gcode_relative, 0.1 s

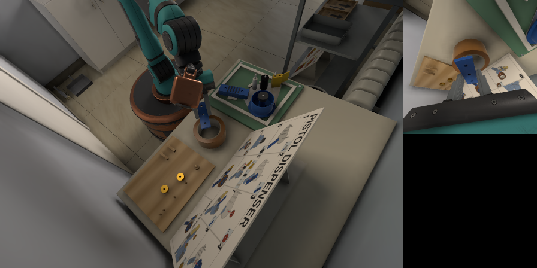R 680 -237 104, 40 -34 -85, 63 78 -1, 29. Camera 972 -441 605, -43 25 -87, 75 63 -19

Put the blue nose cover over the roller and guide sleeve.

G91 G1 X3.6 Y12.2 Z1.6 A0.2 B-0.4 C4.1 S0.0
